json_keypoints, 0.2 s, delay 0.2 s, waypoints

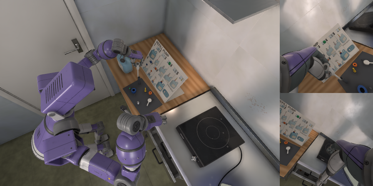R 490 -248 1157, 0 0 -100, 100 0 0, 96, tips 15 -12 123, 21 106 124, 4 106 125, -13 107 122. L 596 191 1064, 0 0 -100, -99 11 0, 15, tips 15 -31 124, 24 -60 125, 6 -60 125, -10 -42 57. Base. Camera 385 -422 1870, 15 44 -88, 92 -40 -5
{"right": {"points": [490.3, -247.9, 1276.9, 432.4, -248.0, 1156.8, 548.4, -247.9, 1157.0], "thumb": [14.9, -12.0, 123.1], "index": [21.1, 105.6, 124.2], "middle": [3.9, 106.3, 125.3], "ring": [-12.5, 106.7, 121.6]}, "left": {"points": [595.6, 191.1, 1183.8, 578.6, 193.4, 1063.8, 613.0, 189.5, 1063.8], "thumb": [15.5, -30.6, 124.2], "index": [23.6, -60.2, 125.3], "middle": [6.4, -60.2, 125.0], "ring": [-10.1, -41.8, 57.3]}, "base": [0.0, 0.0, 0.000]}

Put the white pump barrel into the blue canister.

{"left": {"points": [599.4, 234.2, 1258.2, 589.7, 235.3, 1138.2, 609.9, 233.0, 1138.3], "thumb": [16.9, -44.0, 119.9], "index": [22.8, -52.9, 123.4], "middle": [6.2, -53.8, 122.3], "ring": [-10.1, -42.4, 56.1]}, "base": [0.0, 0.1, 0.000]}
